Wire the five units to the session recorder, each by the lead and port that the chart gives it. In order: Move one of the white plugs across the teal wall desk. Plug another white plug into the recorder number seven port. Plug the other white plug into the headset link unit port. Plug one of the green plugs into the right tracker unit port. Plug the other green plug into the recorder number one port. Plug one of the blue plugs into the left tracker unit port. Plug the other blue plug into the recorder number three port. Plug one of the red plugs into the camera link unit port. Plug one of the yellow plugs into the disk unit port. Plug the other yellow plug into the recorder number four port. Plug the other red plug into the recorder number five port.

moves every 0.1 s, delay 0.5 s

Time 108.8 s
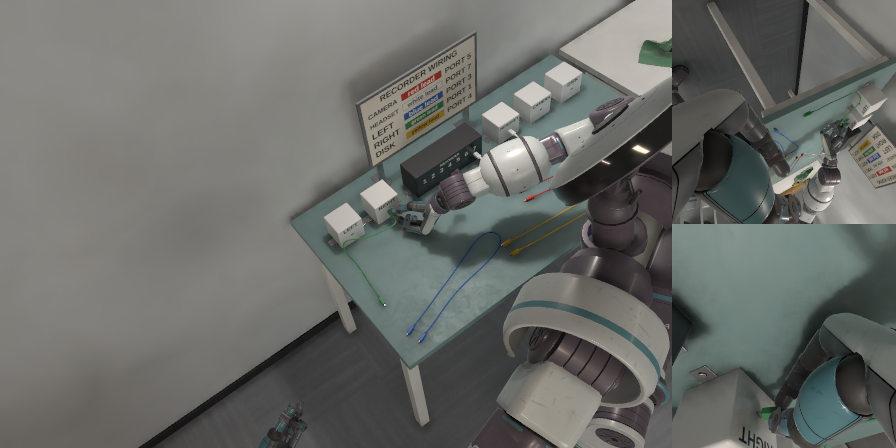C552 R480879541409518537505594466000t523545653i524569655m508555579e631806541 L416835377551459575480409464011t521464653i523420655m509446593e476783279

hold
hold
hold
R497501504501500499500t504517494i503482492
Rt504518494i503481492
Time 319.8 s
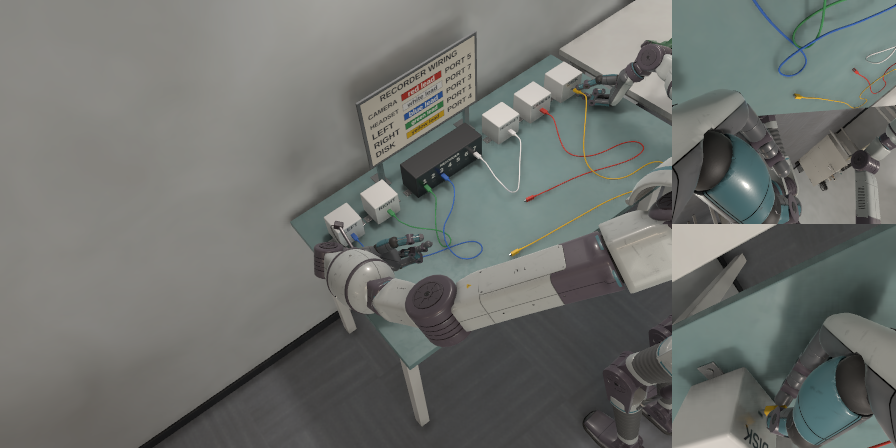C552 R642879650409521536512596474000t525545653i524570655m509556580e735832533 L497835485591459503459409495011t521464653i523420655m509446593e506784405

R498501501t501507498i501493498
R498501502t501508498i501492497
Rt501510498i501490497m500500499
Rt502511497i502489496
Rt502512496i502487496
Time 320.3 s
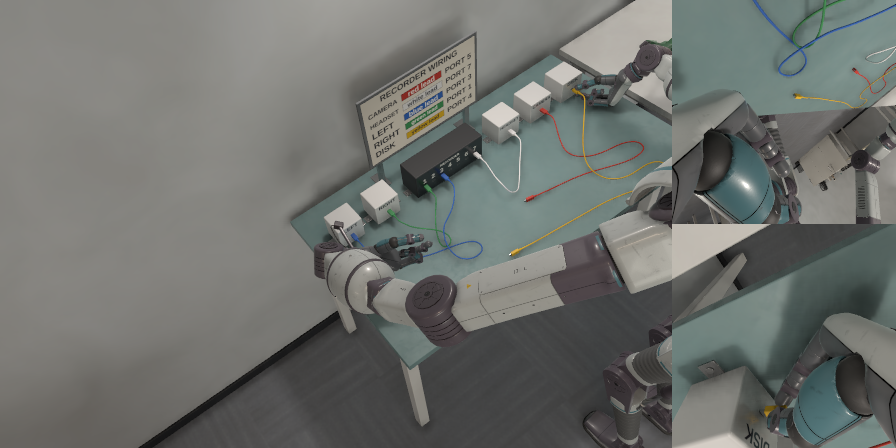C552 R642880650409521536512596474000t524545653i524570655m509556580e735832533 L497835485591459503459409495011t521464653i523420655m509446593e506784405

Rt502513496i502486495
Rt503516495i503484494
R498501502501500499500t503517494i503482493
R498502504502500498500t503518494i503482493
R498502504500500499500
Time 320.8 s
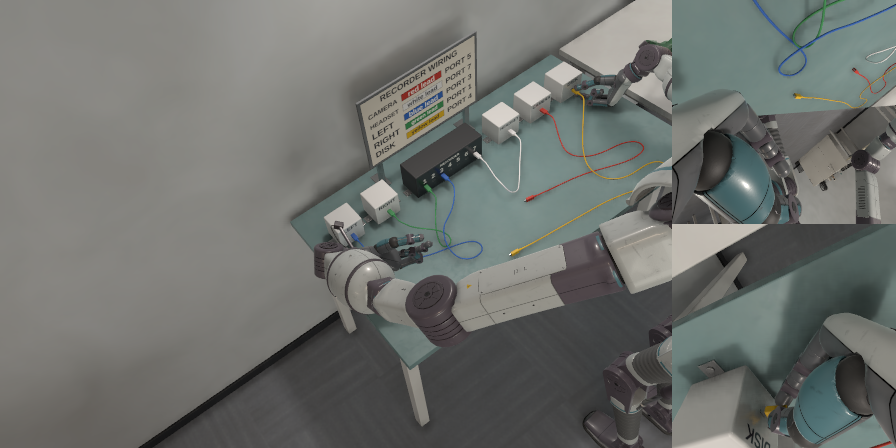C552 R641880650409521536512596474000t524546653i524570655m509556579e734832533 L497835485591459503459409495011t521464653i523420655m509446593e506784405

R498502505498500502500
R498502506497500504500
R499501505496500505500
R499501505497500504500
Rt505517494
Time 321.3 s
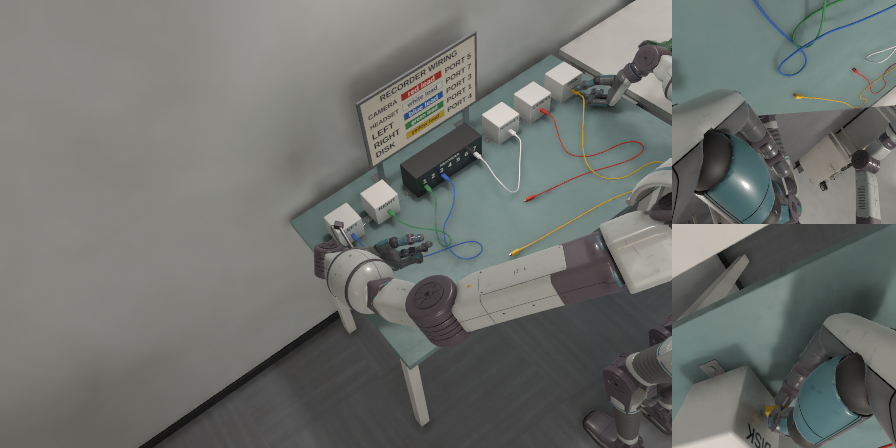C552 R641880650409521537513596476000t523546653i524570655m509556579e734832534 L497835485591459503460409495011t521464653i523420655m509446593e506784405

hold
R498500503
hold
Rt507517494
Rt505513496i502486495
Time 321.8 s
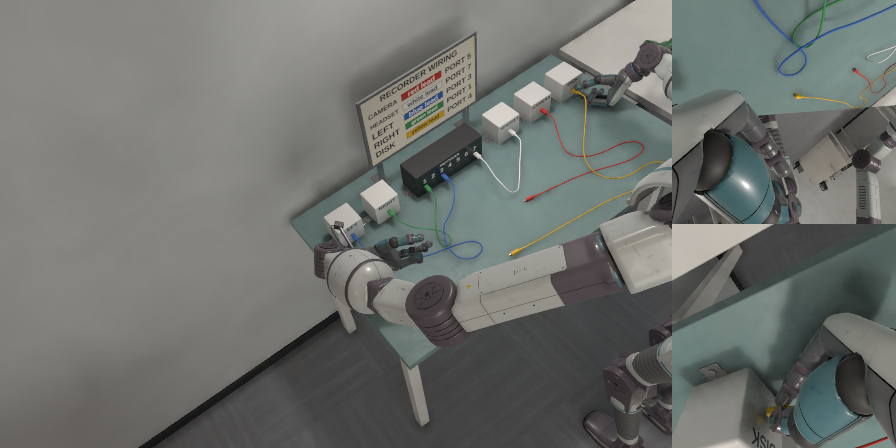C552 R642880651408518536507595471000t522547653i524570655m509556579e732831535 L497835485591459503460409495011t521464653i523420655m509446593e506784405

R499501503t502504499i501495499
R499501502t500499500i500501500
R499501501
R500500500500500499500t500499500
R501500498500499497500i500500499
R501499497500498496500t500497500i499502500
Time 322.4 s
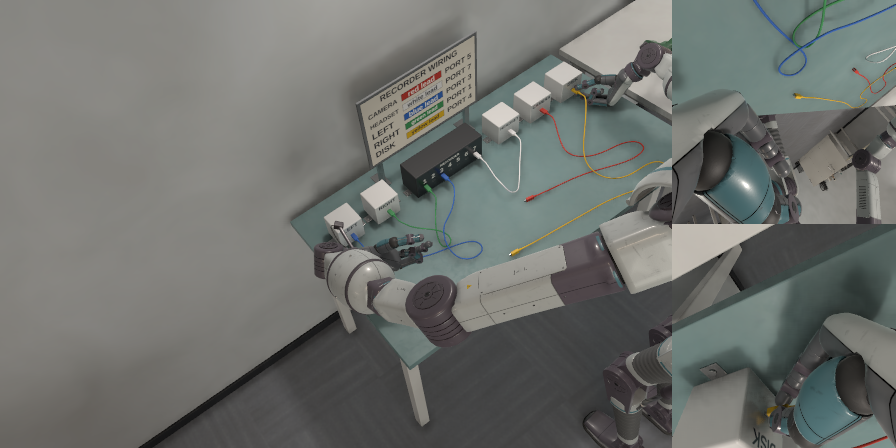C552 R642880651408517535507595471000t522547653i524570655m509556579e732831535 L497835485591459503460409495011t521464653i523420655m509446593e506784405

R501499496499497494500t500495500i499505500m500499503
R501499496498497493500t500495500i499505500m500499504
R500498497499497493500t500497500i500502500m500499509
R499499496499497493500m500500506
R500499496498497493500m500500503
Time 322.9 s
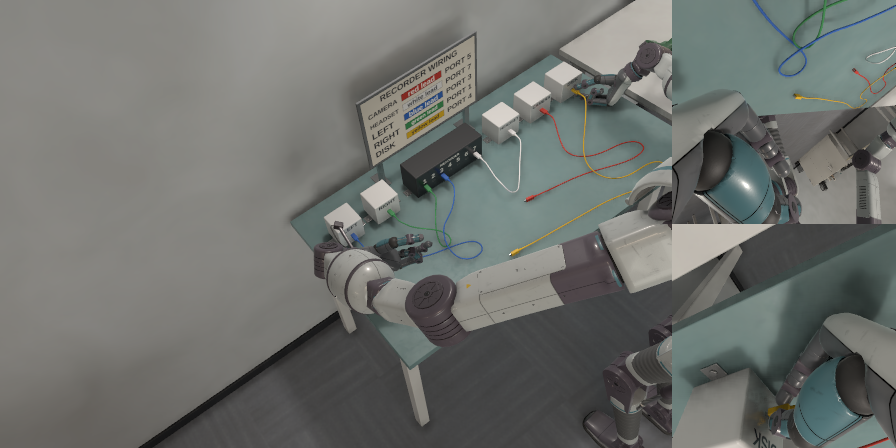C552 R642881651408520535510595471000t522544653i524573655m509556579e733831535 L497835485591459503459409495011t521464653i523420655m509446593e506784405

R501499496498497493500m500500503
R500499497499497493500
R500499498500497494500m500500503
Rm500500503
hold
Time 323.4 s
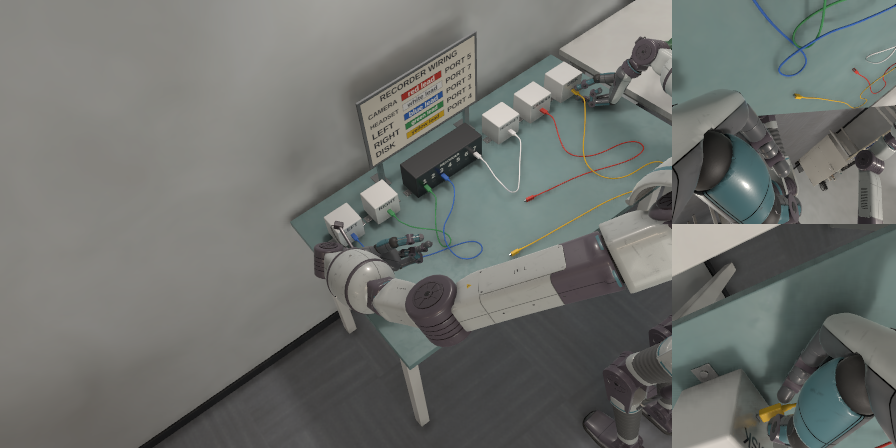C552 R642880649410530530521593470006t522539653i524577655m509555587e734828538 L497835485591459503459409495011t521464653i523420655m509446593e506784405

Rm500500502
hold
R500500500499500500500t500501500i500498500
R500501500498500501500t499505500i500495500
R500501501498500503500
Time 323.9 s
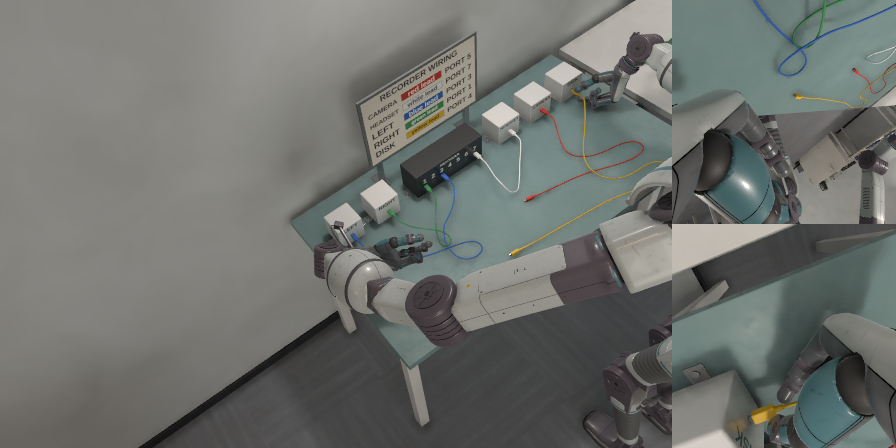C552 R642880647412540525532590470006t522539653i524577655m509554591e734826541 L497835485591459503459409495011t521464653i523420655m509446593e506784405

R501500501498500503500t500505500i501495500
R501500501499500503500t500504500i500495500
R500500501499500502500t501500500i500499500
R499501501499500502500t501507498i501492497m500500499
R499500501499500501500t502514496i503486495m500499496
R499500501t502518494i503482493
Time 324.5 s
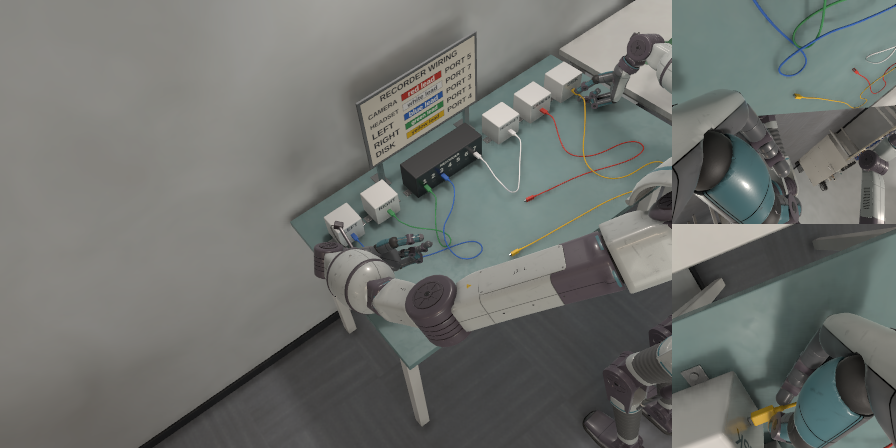C552 R642881647411539525530590468000t521543653i524573655m509554593e733826541 L497835485591459503459409495011t521464653i523420655m509446593e506784405

R499500501i503483494m500500496
Rm500500496
Rm500500496
Rm500500496
Rt504518494i502481493m500500496
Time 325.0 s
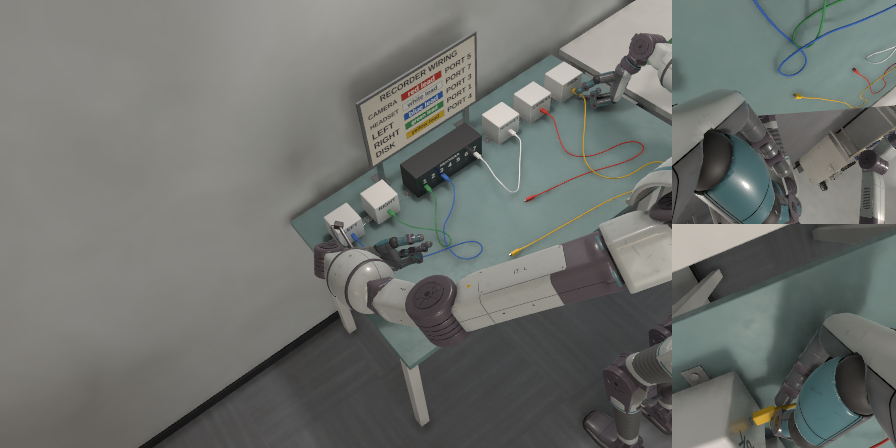C552 R642881648410536524527590466000t521545653i525569655m509554591e733826541 L497835485591459503459409495011t521464653i523420655m509446593e506784405

R499500502499500501500t505521492i503478491m500500496
R499499504499500502500t505522492m500500497
R499499505498500503500m500501497
R499499506498500503500i504478490
R497498506498500503500
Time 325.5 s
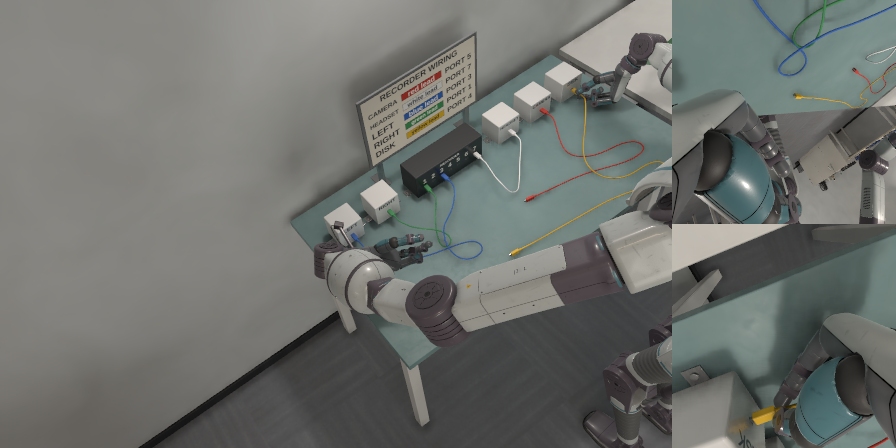C552 R643881648410536524527590466000t519547652i525568655m509554584e733826542 L497835485591459503459409495011t521464653i523420655m509446593e506784405

R496498506
R496497508
R495496508
R495496508501500501500
R495497508
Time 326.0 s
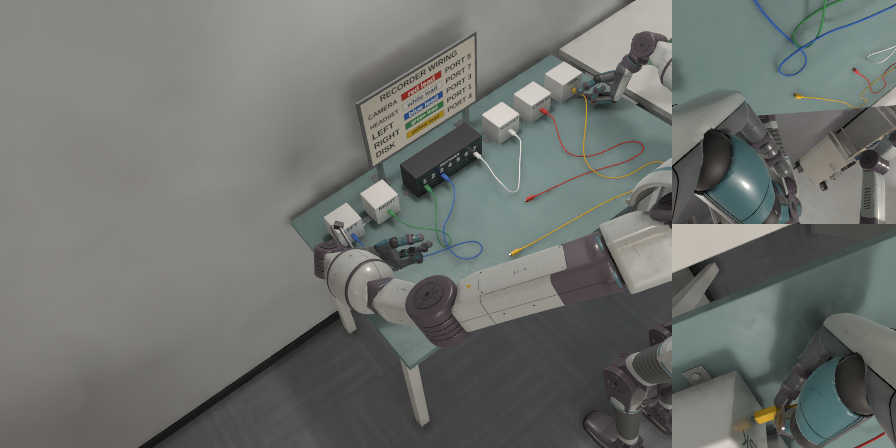C552 R643880649408533523524590463000t517549652i526568655m509555579e732826542 L497835485591459503460409495011t521464653i523420655m509446593e506784405

hold
hold
hold
R495497504t509517493i498471487m500501500
Rt509519492i498469486
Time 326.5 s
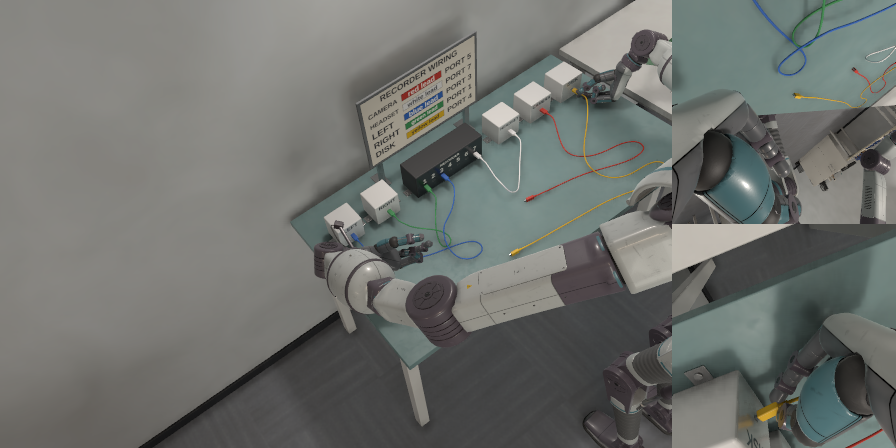C552 R642880650408532522523590462000t516554650i532571656m509555579e730825544 L497834485591459503460409494011t521464653i523420655m509446593e505784405

R495497504t510520492i501468485
R495497503
R495496503
R494496503i506467485
R494496503
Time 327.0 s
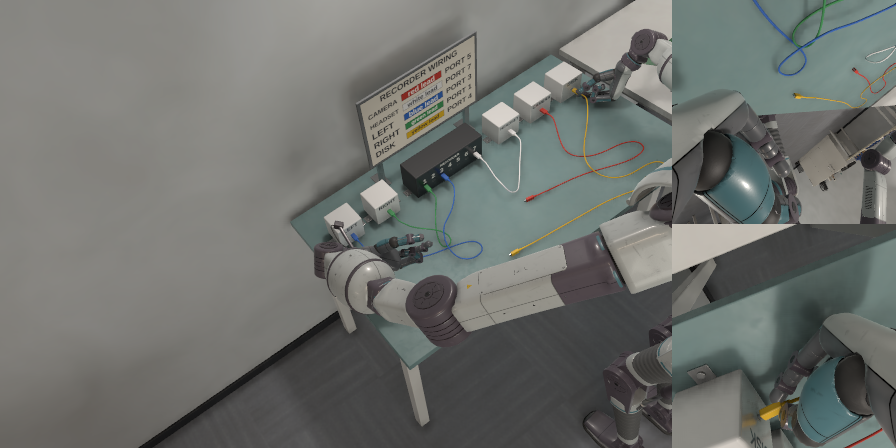C552 R642880650408532522522590462000t514555649i529571656m509555579e730825544 L497835485591459503460409495011t521464653i523420655m509446593e506784405

R495496504
R495497504
hold
hold
hold
